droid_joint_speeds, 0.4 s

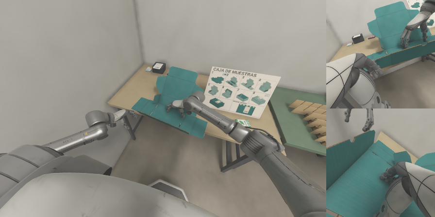R joints 53 17 -62 82 63 -53 -16, 624 110 796, 2 2 -100, 18 98 3, 101, tips 9 -8 133, 25 108 135, 7 111 135, -11 109 131. L joints -21 61 -16 129 28 -34 50, 439 362 819, 12 -35 -93, -99 2 -14, 69, tips 12 -8 134, 25 -93 135, 7 -93 135, -11 -94 131. Torso joints 743. Base. Camera 125 28 1438, 61 22 -76, 33 -94 0

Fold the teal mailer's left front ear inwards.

[0.00, 0.00, 0.00, 0.00, 0.00, 0.00, 0.00, 0.18, 0.000, 0.003, 0.000, 0.000, 0.000, 0.000, -0.001, -0.006, 0.002, 0.000, 0.000, 0.000, 0.01, 0.01, 0.00, -0.02, 0.03, 0.00, 0.00, 0.33, 0.000, 0.000, 0.000, 0.000, 0.000, 0.000, 0.000, 0.000, 0.000, 0.000, 0.000, 0.000, 0.000, 0.000, 0.000, 0.000]
